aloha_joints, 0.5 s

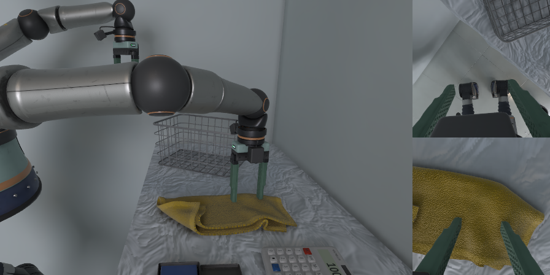R joints 107 61 -120 70 -77 79 -51, 485 -476 41, 0 0 -100, 83 -56 0, 59. L joints 125 0 -106 56 128 -97 54, 474 -5 271, 0 0 -100, 0 -100 0, 80. Torso joints 231. Camera -75 -805 361, 74 62 -26, 65 -76 3
[2.182, -0.005, -1.856, 0.975, 2.228, -1.701, 0.935, 1.00, 1.860, 1.065, -2.093, 1.216, -1.348, 1.374, -0.883, 0.73, 0.231]

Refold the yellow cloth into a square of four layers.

[2.182, -0.005, -1.856, 0.976, 2.228, -1.700, 0.935, 1.00, 1.991, 1.254, -2.065, 1.628, -1.449, 1.475, -1.003, 0.69, 0.232]
